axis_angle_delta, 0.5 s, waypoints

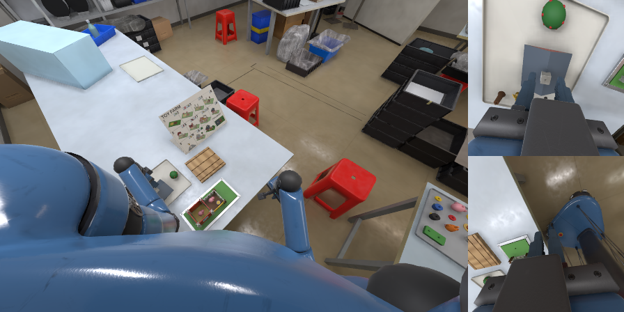R 364 -111 209, 11 4 -99, -69 -72 -11, 12. L 316 521 118, 7 -7 -99, -37 -93 4, 36. Base. Camera 97 16 921, 51 12 -85, 23 -97 0

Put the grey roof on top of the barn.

right position: 0.0 0.0 0.0
left position: -2.0 0.3 -2.2; rotation: 0.67 0.72 -0.18 5.5
base: 0.0 0.0 0.0
